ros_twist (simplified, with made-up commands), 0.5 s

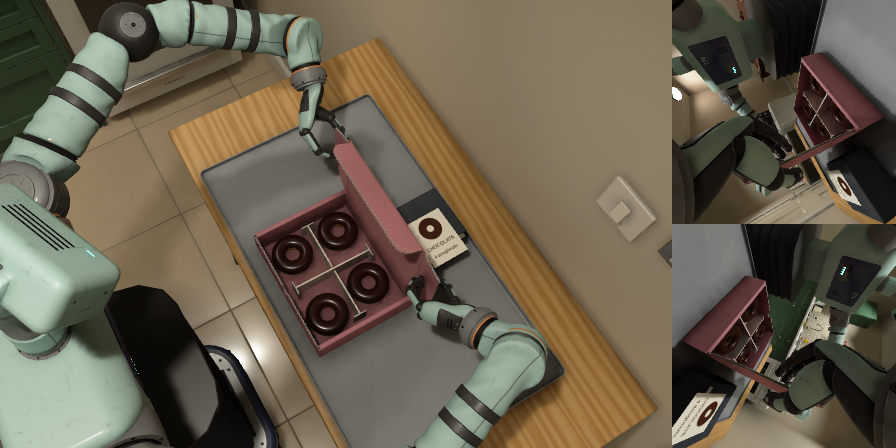R 568 -149 197, 42 74 -53, -87 49 -1, 23, tips 13 21 104, 17 56 106, 3 57 105. L 569 160 196, 42 -74 -53, 87 48 1, 23, tips 13 -21 104, 17 -58 105, 3 -57 105. Base. Camera 247 -360 1192, 22 35 -91, 87 -50 1

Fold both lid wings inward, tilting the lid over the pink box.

right_twist: {linear: {x: 0.000, y: 0.001, z: -0.001}, angular: {x: 0.00, y: 0.00, z: 0.00}}
right_gripper: {position: 0.006}
right_thumb: {thumb_x: 0.000, thumb_y: 0.014, thumb_z: 0.000}
right_index: {index_x: 0.000, index_y: -0.019, index_z: 0.000}
right_middle: {middle_x: 0.000, middle_y: -0.016, middle_z: 0.000}
left_twist: {linear: {x: 0.000, y: 0.000, z: 0.000}, angular: {x: 0.00, y: 0.00, z: 0.00}}
left_gripper: {position: 0.008}
left_thumb: {thumb_x: 0.000, thumb_y: -0.013, thumb_z: 0.000}
left_index: {index_x: 0.000, index_y: 0.014, index_z: 0.000}
left_middle: {middle_x: 0.000, middle_y: 0.016, middle_z: 0.000}
cmd_vel: {linear: {x: 0.000, y: 0.000}, angular: {z: 0.000}}
